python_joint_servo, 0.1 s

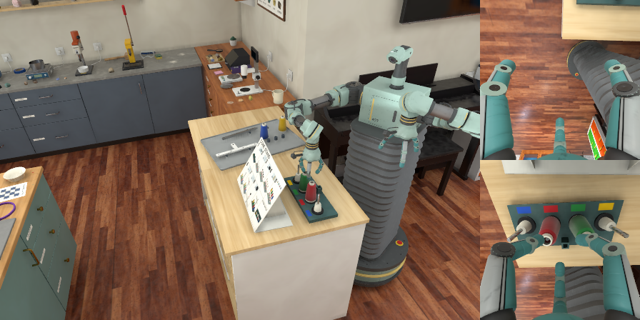R joints 84 30 -79 92 -136 120 -6, 536 -142 182, 1 0 -100, -90 -44 -1, 58, tips 0 -37 147, 32 18 147, -32 18 147. L joints 117 45 -87 113 -109 128 -64, 404 207 378, 0 0 -100, 0 -100 0, 142, tips 0 82 147, 71 -41 147, -71 -41 147. Torso joints 438. Base. Camera 1721 605 1232, -57 -59 -57, -70 72 -5
right.servo_j([1.470, 0.518, -1.384, 1.605, -2.378, 2.100, -0.103])
right.gripper.move(0.058)
right.move_thumb(0.000, -0.037, 0.147)
right.move_index(0.032, 0.018, 0.147)
right.move_middle(-0.032, 0.018, 0.147)
left.servo_j([2.050, 0.781, -1.517, 1.974, -1.898, 2.236, -1.117])
left.gripper.move(0.142)
left.move_thumb(0.000, 0.082, 0.147)
left.move_index(0.071, -0.041, 0.147)
left.move_middle(-0.071, -0.041, 0.147)
torso.move(0.438)
base.move(0.000, 0.000, 0.000)

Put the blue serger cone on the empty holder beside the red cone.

right.servo_j([1.469, 0.684, -1.366, 1.761, -2.359, 2.126, -0.116])
right.move_middle(-0.032, 0.019, 0.147)
left.servo_j([2.047, 0.781, -1.516, 1.975, -1.899, 2.235, -1.115])
